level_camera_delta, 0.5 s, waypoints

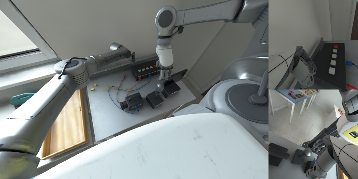R 149 374 352, -7 98 19, 22 20 -95, 71, tips 12 8 134, 25 94 135, 6 95 135, -12 95 131. L -4 561 626, 26 96 -9, -41 3 -91, 0, tips 23 -48 87, 19 -52 135, 7 -47 80, -11 -43 72. Base. Head -23 58. Camera 694, 0 85 53, 100 0 0

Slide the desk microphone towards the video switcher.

R519541459477556497499t500500500i500500500m500500500 L500500500t500499501i499499500m500500500r500500501 B500500500
